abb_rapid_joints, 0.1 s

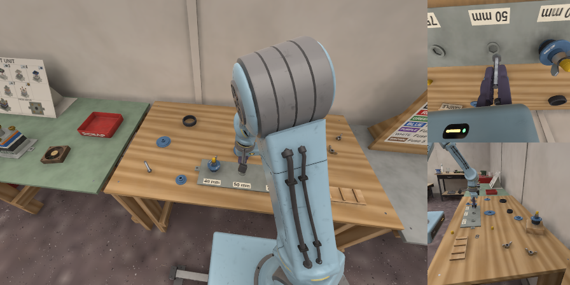R joints -48 26 -34 127 16 40 -26, 425 136 88, 0 0 -100, -17 99 0, 8. Torso joints 508. Base. Camera 18 194 653, 65 8 -76, 12 -99 0
MoveAbsJ [-48.1,26.3,-34.4,126.7,16.5,39.8,-26.1], vmax, fine, tool0;
g_MoveTo 7.8;
Set_torso [508.2];
Set_base [0.0,0.0,0.0];

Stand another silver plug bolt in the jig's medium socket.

MoveAbsJ [-47.4,27.0,-33.6,127.0,17.7,38.5,-26.5], vmax, fine, tool0;
g_MoveTo 0.0;
Set_base [0.1,-0.2,0.0];
